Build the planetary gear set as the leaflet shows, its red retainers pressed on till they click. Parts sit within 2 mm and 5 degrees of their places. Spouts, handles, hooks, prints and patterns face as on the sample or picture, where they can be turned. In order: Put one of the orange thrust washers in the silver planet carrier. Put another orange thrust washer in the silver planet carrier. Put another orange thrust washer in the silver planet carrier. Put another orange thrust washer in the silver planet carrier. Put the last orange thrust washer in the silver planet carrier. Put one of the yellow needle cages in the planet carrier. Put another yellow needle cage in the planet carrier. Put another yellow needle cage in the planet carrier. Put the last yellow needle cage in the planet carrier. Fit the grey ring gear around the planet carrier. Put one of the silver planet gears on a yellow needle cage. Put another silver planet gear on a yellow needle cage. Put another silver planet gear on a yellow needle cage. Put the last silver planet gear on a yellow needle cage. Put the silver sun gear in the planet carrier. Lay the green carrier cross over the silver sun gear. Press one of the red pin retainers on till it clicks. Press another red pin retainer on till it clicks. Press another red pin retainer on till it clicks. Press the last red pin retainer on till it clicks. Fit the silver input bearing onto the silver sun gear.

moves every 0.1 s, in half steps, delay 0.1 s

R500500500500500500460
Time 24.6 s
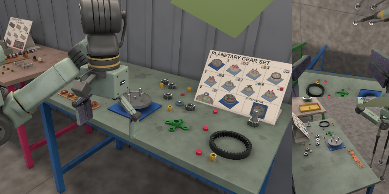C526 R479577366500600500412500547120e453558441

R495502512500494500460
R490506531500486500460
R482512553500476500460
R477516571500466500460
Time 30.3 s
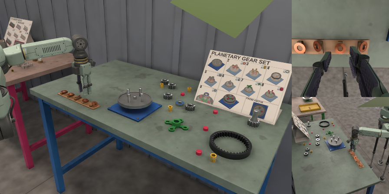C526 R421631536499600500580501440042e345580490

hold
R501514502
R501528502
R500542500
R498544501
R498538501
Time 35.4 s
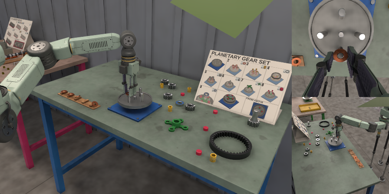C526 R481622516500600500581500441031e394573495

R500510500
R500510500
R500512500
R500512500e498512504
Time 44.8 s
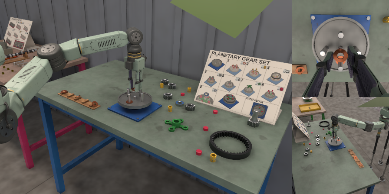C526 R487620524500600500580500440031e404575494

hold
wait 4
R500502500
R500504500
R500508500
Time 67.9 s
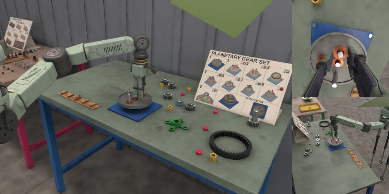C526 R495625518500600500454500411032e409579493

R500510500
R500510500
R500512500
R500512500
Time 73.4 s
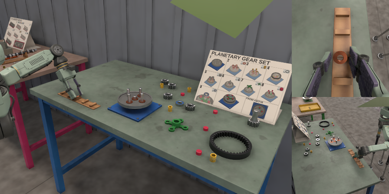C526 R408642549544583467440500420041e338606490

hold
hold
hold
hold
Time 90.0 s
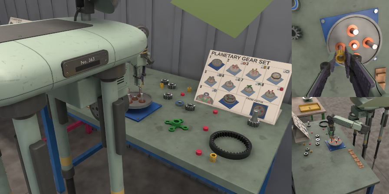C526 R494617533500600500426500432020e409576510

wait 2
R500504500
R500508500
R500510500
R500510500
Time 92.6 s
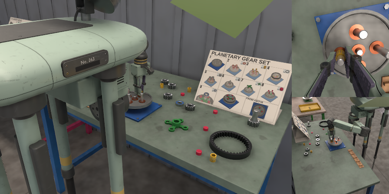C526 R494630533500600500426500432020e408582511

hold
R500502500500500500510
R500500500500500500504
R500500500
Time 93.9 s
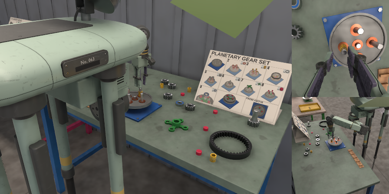C526 R496617536500600500426500432033e410577511

R546504585500504500500
R548516589500504500500
R548522586
R549524588503504500500
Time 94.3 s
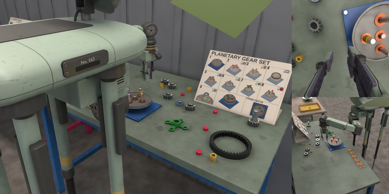C526 R505618554500600499424499434033e422577520

R548524586503504500500
R547524588503504500500
R548526589503504500500
R548528586501504498500
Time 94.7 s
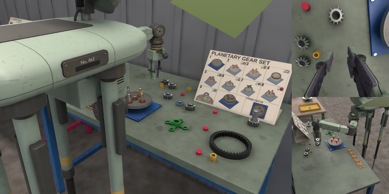C526 R515623572499600499423499437033e437579528

R543532580
R536538569503502500500
R526540547
R514538527503502500500
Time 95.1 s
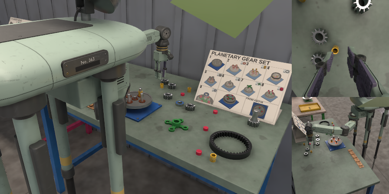C526 R524629588500600499422499438033e452583533

R504524511
R500514503
hold
hold
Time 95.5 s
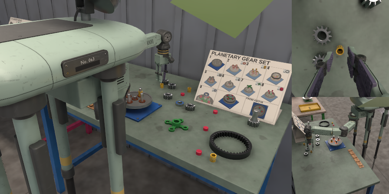C526 R525634590500600500421500439033e455586534

hold
R502510501
R500524503
R502534501
R500536500
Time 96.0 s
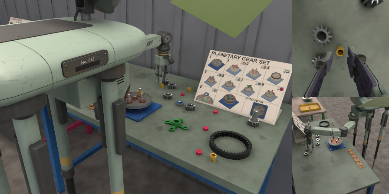C526 R525636590500600500421500439033e455587534

R500532500
R500524500
R500512500
R500504500
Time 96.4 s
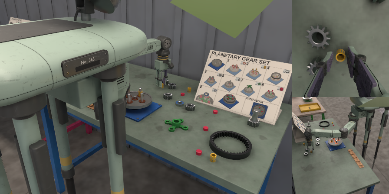C526 R525643590500600500421500439033e454590535

hold
R500500500500500500478
hold
hold
hold
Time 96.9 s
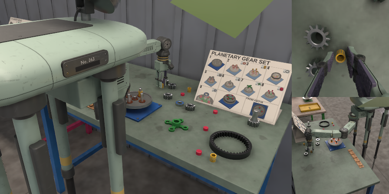C526 R525644590500600500421500439028e454591535

hold
hold
hold
hold
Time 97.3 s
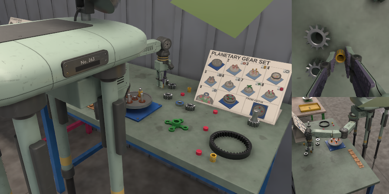C526 R525644590500600500421500439020e454591535

hold
hold
R498480499
R495460493
R481444476500502500500
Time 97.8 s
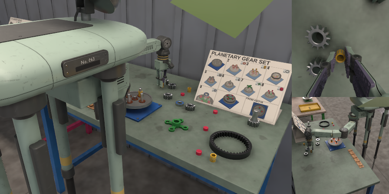C526 R525641590500600500421500439020e454590535

R465442455500504500500
R449444437
R439452423499502502500
R436462421497504500500
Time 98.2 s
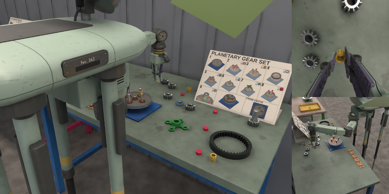C526 R517629580500600501420501440020e444584531

R436466418497504500500
R436468418497504500500
R437468419
R437470419497502500500
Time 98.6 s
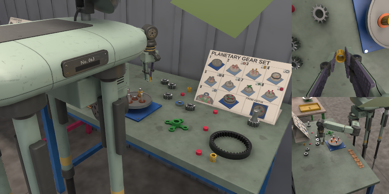C526 R503622562500600501418501442020e426580523

R434468417497504500500
R433468418e431472435
R434472419499504502500e435460425
R437478419e438472425
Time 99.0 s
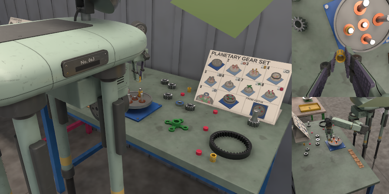C526 R490615545500600501417501444020e411576512

R440488425497502500500e443496434
R458506447
R476522470497502500500
R490524487
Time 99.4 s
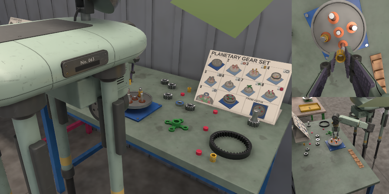C526 R479614532500600501416501445020e399574498

R497516495
R500506500
hold
R500502500
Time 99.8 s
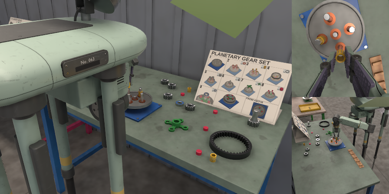C526 R479617531500600500416500446020e397576497

hold
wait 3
R500504500
R500508500
R500510500
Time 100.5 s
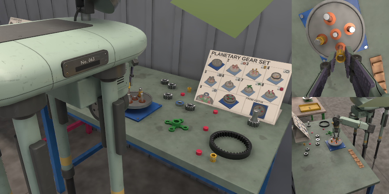C526 R478618531500600500416500446020e397576497

R500510500
R500512500
R500512500
R500510500
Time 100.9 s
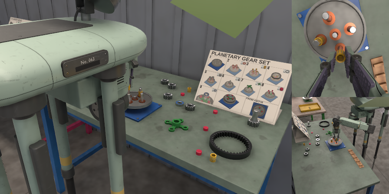C526 R478620531500600500416500446020e397577497

R500510500
R500510500
R500512500
R500512500
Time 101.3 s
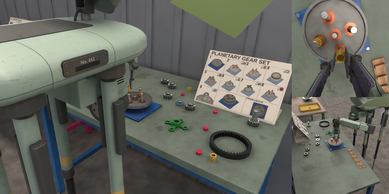C526 R478623531500600500416500446020e396579497

R500510500
R500510500
R500510500
R500512500
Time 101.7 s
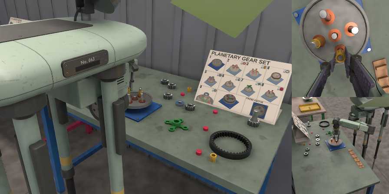C526 R478625531500600500416500446020e396580497

R500512500
R500510500
R500510500
R500510500
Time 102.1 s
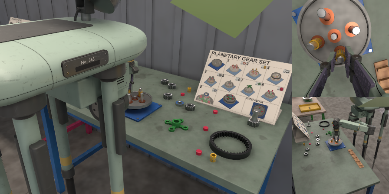C526 R478627531500600500416500446020e396581497

R500510500
R500510500
R500510500
hold
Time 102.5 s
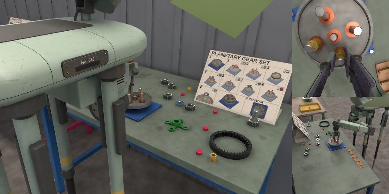C526 R479630531500600500416500446020e396582497

hold
R500502500500500500510
R500502500500500500504
hold
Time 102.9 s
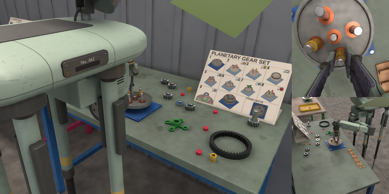C526 R479630531500600500416500446024e396582497

hold
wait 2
R500478500
R502456501500500500509
R513438506500504500500
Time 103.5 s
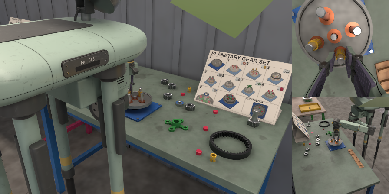C526 R478627531500600500416500446024e396582497

R531432516500508500500
R560450531500514500500
R584480543500518500500
R596502551499520502500e581484572
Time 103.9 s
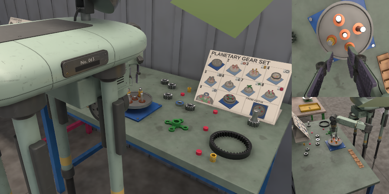C526 R487616536500600500412500452033e403575503

R598512550500520500500
R597516549501518498500
R598518550501518498500
R597518552503520500500
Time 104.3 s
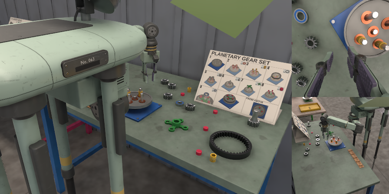C526 R508618546500600499406499465033e421573518

R598518550503520500500
R598518550501520498500
R597518552501518498500
R596518551501518498500
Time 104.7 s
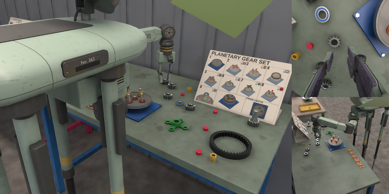C526 R528621557499600499402499479033e442575528

R598518550503520500500
R596520551503520500500
R596522551503518500500
R593528548501518498500
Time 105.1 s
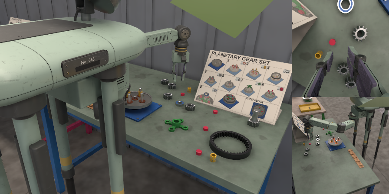C526 R549625567499600499400499492033e464578533

R584532543503518497500
R558538533504514498500
R530538517503508500500
R511528509
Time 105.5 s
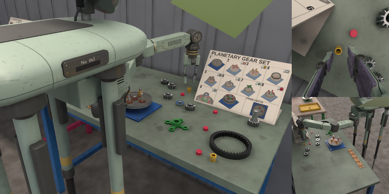C526 R563631575499600500400499503033e484583533

R505514504
R500504503
hold
hold
hold
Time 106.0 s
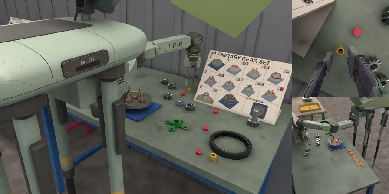C526 R564634575500600500400500504033e486585533

R500512500
R500524500
R499534502
R500538503
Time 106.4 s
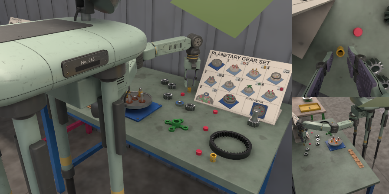C526 R564637575500600500400500504033e485586533

R500532500
R501524498
R500512500
hold
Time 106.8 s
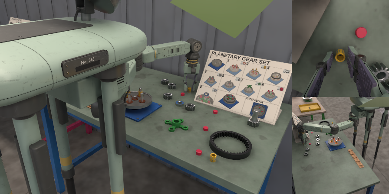C526 R564643576500600500400500504033e485589534

R500500500
R500500500500500500478
hold
hold
hold
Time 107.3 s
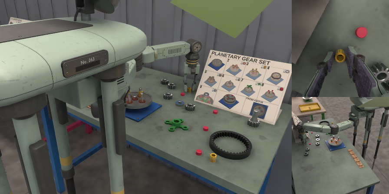C526 R564644576500600500400500504026e485589534

hold
hold
hold
hold
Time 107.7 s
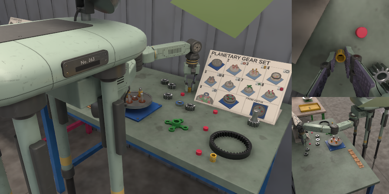C526 R564644576500600500400500504020e485589534

hold
hold
R498480499
R492458494
R471444479
